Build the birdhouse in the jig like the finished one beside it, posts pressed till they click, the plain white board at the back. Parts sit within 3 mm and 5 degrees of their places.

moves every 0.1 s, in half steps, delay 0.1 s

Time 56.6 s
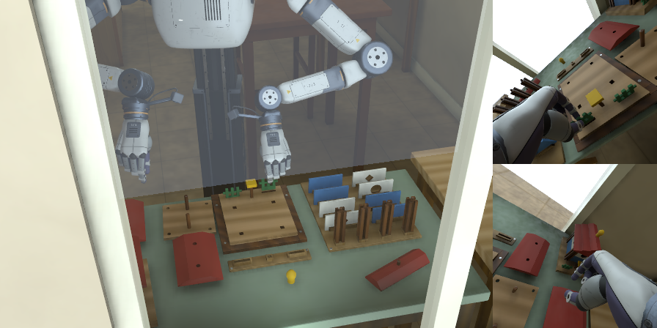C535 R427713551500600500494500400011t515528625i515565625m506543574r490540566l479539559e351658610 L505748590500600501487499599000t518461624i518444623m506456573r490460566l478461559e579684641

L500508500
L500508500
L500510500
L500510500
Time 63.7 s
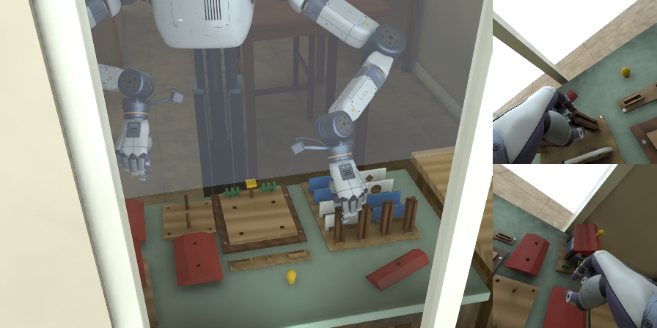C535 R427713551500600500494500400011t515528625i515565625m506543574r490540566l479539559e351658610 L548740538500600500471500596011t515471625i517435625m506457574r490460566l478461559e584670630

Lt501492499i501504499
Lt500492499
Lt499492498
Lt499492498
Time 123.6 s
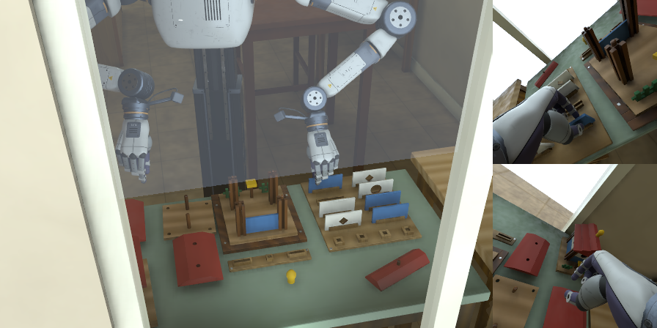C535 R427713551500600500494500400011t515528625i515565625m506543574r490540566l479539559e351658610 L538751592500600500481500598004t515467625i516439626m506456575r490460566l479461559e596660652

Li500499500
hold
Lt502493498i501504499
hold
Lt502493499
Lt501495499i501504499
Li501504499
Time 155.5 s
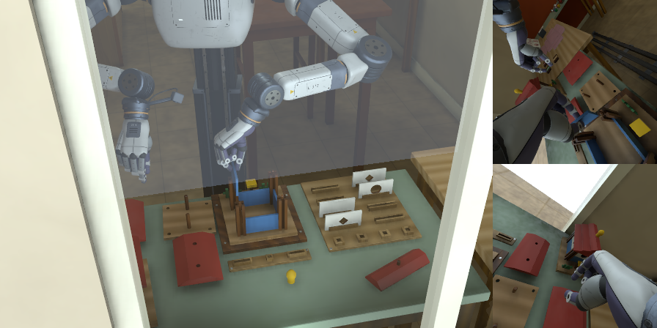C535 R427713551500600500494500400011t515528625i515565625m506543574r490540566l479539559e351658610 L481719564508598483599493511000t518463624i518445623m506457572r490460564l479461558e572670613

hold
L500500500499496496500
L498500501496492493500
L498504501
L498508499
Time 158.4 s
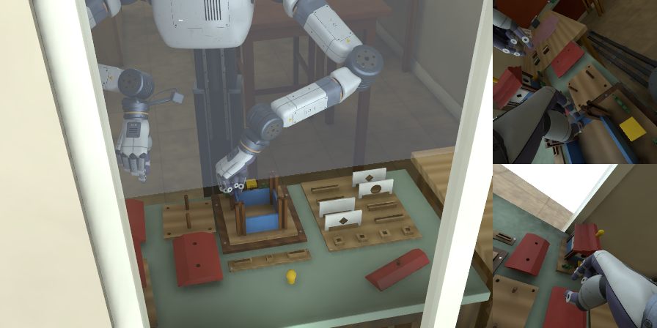C535 R427713551500600500494500400011t515528625i515565625m506543574r490540566l479539559e351658610 L481739563511599494599490514000t518463624i518445623m506457572r490460564l479461558e566677612

L500536500
L500526500
L499520502
hold
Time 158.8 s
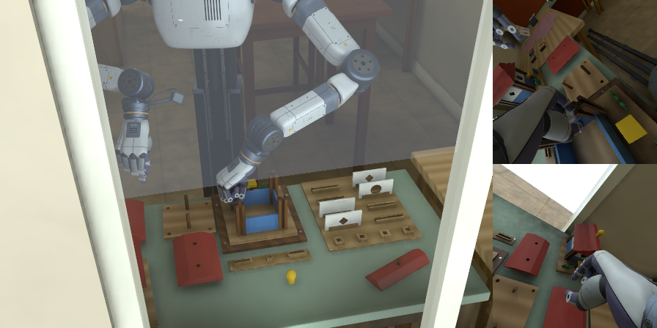C535 R427713551500600500494500400011t515528625i515565625m506543574r490540566l479539559e351658610 L481747563511599494599490514000t518463624i518445623m506457572r490460564l479461558e565679613

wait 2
Lt500498499i500502499
Lt500499500i500501500
Lt500502500i500498500
Lt500504500i500495500
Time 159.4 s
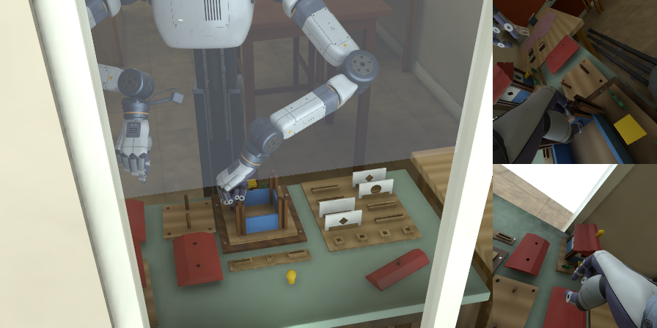C535 R427713551500600500494500400011t515528625i515565625m506543574r490540566l479539559e351658610 L481748563511599494599490514000t518463624i518445623m506457572r490460564l479461558e564680613

Lt499512500i499489501m500500501
Lt498511500i498488502r500500501l500500501
Lt498508500i498492502m500500502
Lt498503500i498496501r500500502
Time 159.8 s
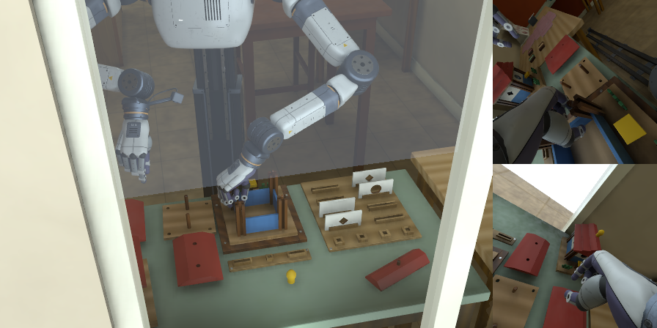C535 R427713551500600500494500400011t515528625i515565625m506543574r490540566l479539559e351658610 L481748563511599494599490514012t517473624i517435624m506457572r490460564l479461558e564680613

L500498500l500500501
hold
L501492498
L500484500i500499500
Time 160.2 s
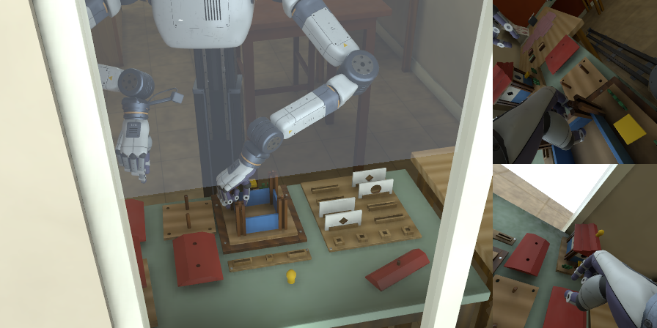C535 R427713551500600500494500400011t515528625i515565625m506543574r490540566l479539559e351658610 L481748563511599494599490514017t515476624i515431625m507457574r490460566l479461559e564680613

L500468500
L500456500
L500440500
L500426500
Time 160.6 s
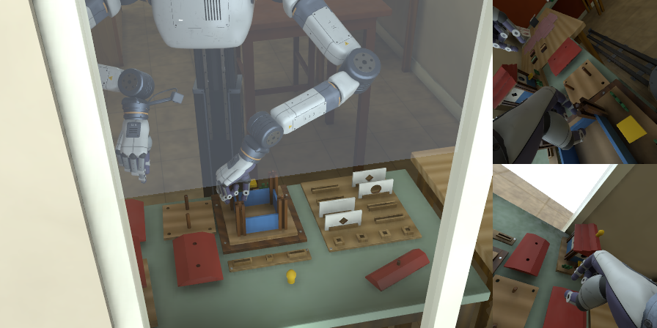C535 R427713551500600500494500400011t515528625i515565625m506543574r490540566l479539559e351658610 L481743563511599494599490514017t515476624i515431625m507457574r490460566l479461560e566678613

L507422498499492502500
L519428497499480502500
L537444494501470502500
L555462490501464502500e544470527
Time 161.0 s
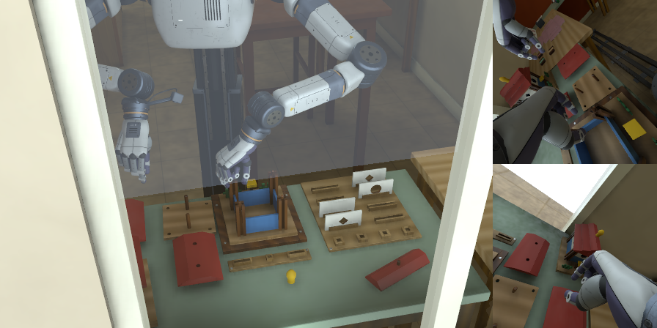C535 R426713551500600500494500400011t515528625i515565625m506543574r490540566l479539559e351658610 L482728563510599494598491519017t515476624i515431625m507457574r490460566l479461560e570673613

L568478488499460504500
L572490487499458504500
L574496489499458504500
L572498487499460502500
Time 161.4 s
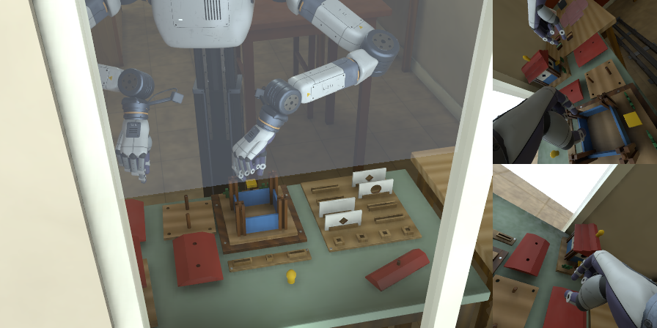C535 R427713551500600500494500400011t515528625i515565625m506543574r490540566l479539559e351658610 L494723561509600496590494544017t515476624i515431625m507457574r490460566l479461560e579668619

L574500487499460502500
L573500485499460502500
L574500487499460504500
L574500487499460504500
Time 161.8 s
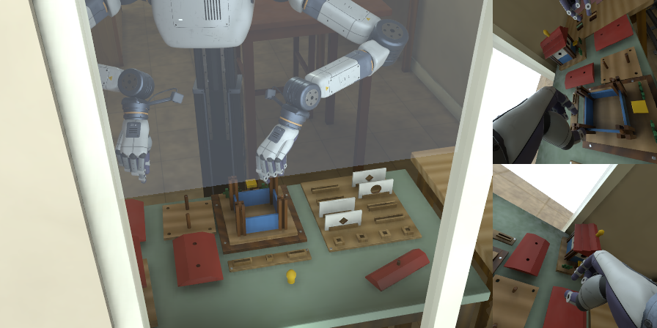C535 R427713551500600500494500400011t515528625i515565625m506543574r490540566l479539559e351658610 L508723558508600498574495567017t515476624i515431625m507457574r490460566l479461560e586664627

L574502487499460504500
L572500487499460502500
L574502487499458502500
L572500487499458502500
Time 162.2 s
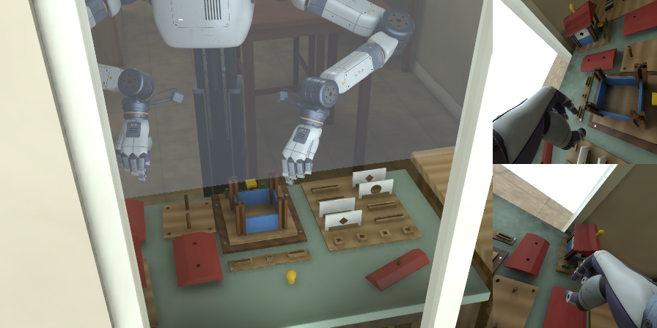C535 R427713551500600500494500400011t515528625i515565625m506543574r490540566l479539559e351658610 L523723556506600500554497584017t515476624i515431625m507457574r490460566l479461560e591661635

L574508487499458504500
L570514488499460504500
L567528490499460502500
L559540489499460502500
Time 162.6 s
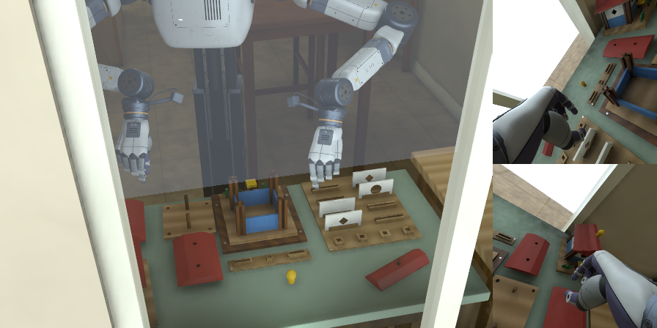C535 R427713551500600500494500400011t515528625i515565625m506543574r490540566l479539559e351658610 L537724554503600500528499596017t515476624i515431625m507457574r490460566l479461560e594658640

L546552492499460502500
L531562494498460501500e490530499
L518566497498462501500
L506562500499466502500
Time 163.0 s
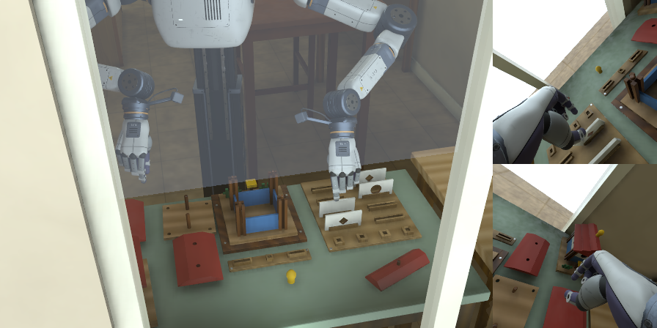C535 R427713551500600500494500400011t515528625i515565625m506543574r490540566l479539559e351658610 L546733552501600501501499600017t515476624i515431625m507457574r490460566l479461560e593661641

L502552501499474502500
L502538501499484502500
L500524500
L500512500500498500500
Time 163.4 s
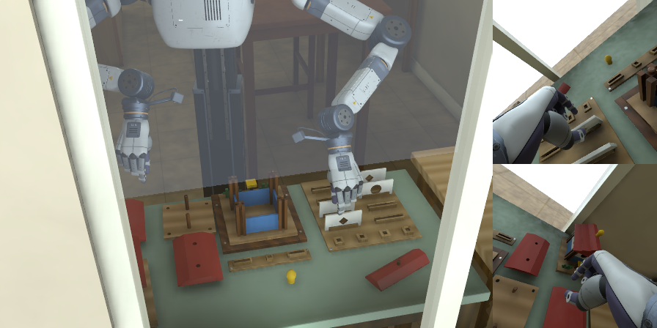C535 R427713551500600500494500400011t515528625i515565625m506543574r490540566l479539559e351658610 L547744552500600500483500599017t515476624i515431625m507457574r490460566l479461560e590668640

hold
hold
hold
L500510500t500495500i500503500
L500522500
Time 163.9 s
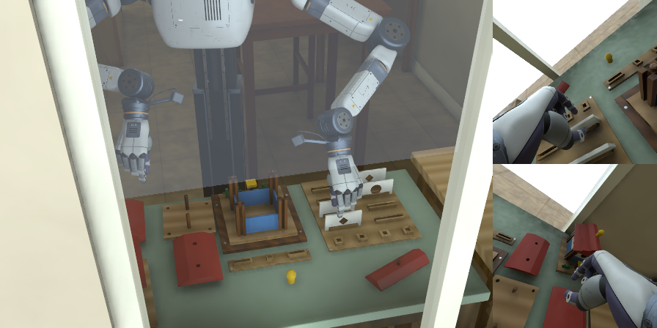C535 R427713551500600500494500400011t515528625i515565625m506543574r490540566l479539559e351658610 L547745552500600500482500598017t515476624i515431625m507457574r490460566l479461560e589669640

L499528502i500504500
L500524500t500496500i500504500
L500518500t500496500
L500512500i500504500
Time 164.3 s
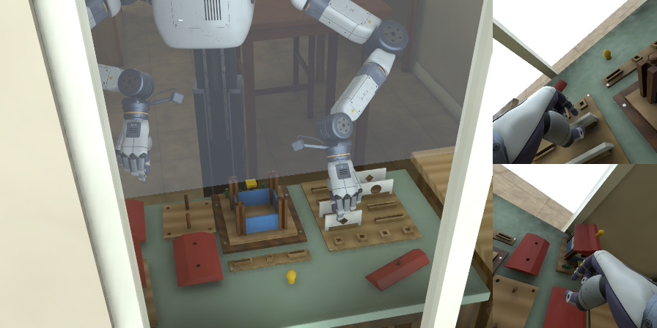C535 R427713551500600500494500400011t515528625i515565625m506543574r490540566l479539559e351658610 L547749552500600500482500598010t515471624i516434625m507457574r490460566l479461560e588671640

Lt500499500i500502500
Lt500495499i500506499m500500498r500500498l500500498
Lt500499500i500501500m499500500r500500499l501500500
Lt500495499i501505499m500500499r500500499l501500499
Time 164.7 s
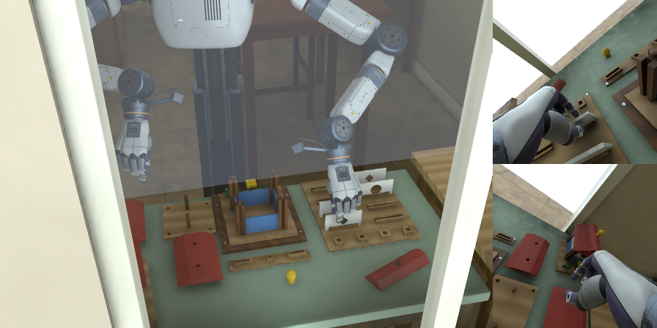C535 R427713551500600500494500400011t515528625i515565625m506543574r490540566l479539559e351658610 L547751552500600500482500598005t516467624i516438625m507457573r490460566l478461559e587672640

Lt500502501i500499501m500500502r500500501l500500501
Lt501495499i501504499l500500501
Lt501495499i501504499
hold
Lt501495499i501504499
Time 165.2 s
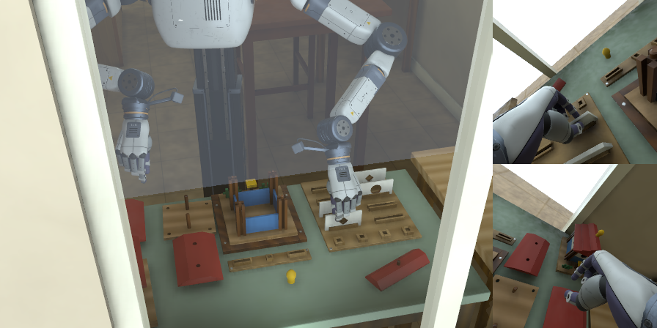C535 R427713551500600500494500400011t515528625i515565625m506543574r490540566l479539559e351658610 L547751552500600500482500598000t516463623i517443624m506457575r490460566l479461560e587672640

Lt502495499
hold
Lt502496499i501504498
hold
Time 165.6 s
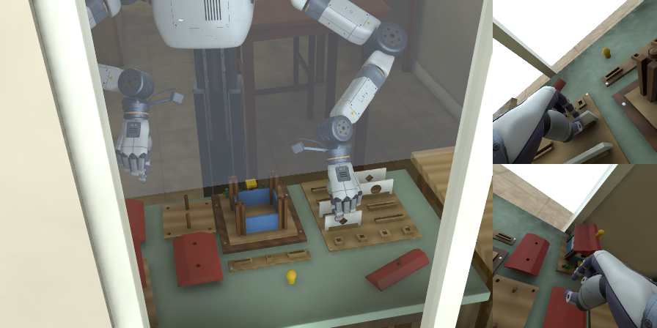C535 R427713551500600500494500400011t515528625i515565625m506543574r490540566l479539559e351658610 L547751552500600500482500598000t517461623i517443624m506457575r490460566l479461560e587672640

hold
hold
L500492500
L500482500
